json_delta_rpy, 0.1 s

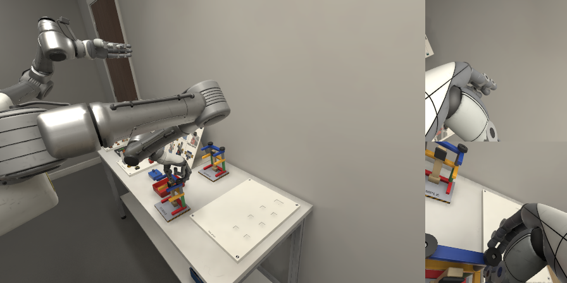R 525 -107 168, 0 -1 -100, 76 -65 0, 27, tips 15 28 134, 26 71 136, 7 71 136, -11 47 60. L 582 134 694, 66 -75 -11, -74 -67 12, 104, tips 9 10 133, 25 -112 135, 7 -113 135, -11 -113 131. Base. Camera 8 -705 684, 72 55 -42, 57 -81 -9

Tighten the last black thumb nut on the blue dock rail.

{"right": {"position": {"x": -0.3, "y": -0.5, "z": 0.3}, "rotation": {"roll": 0.0, "pitch": -0.1, "yaw": 11.2}, "grip": 0.36, "thumb": {"thumb_x": -0.5, "thumb_y": -1.6, "thumb_z": 0.0}, "index": {"index_x": -0.3, "index_y": 4.1, "index_z": -0.5}, "middle": {"middle_x": 0.0, "middle_y": 3.7, "middle_z": -0.4}, "ring": {"ring_x": 0.0, "ring_y": -0.8, "ring_z": 3.2}}}
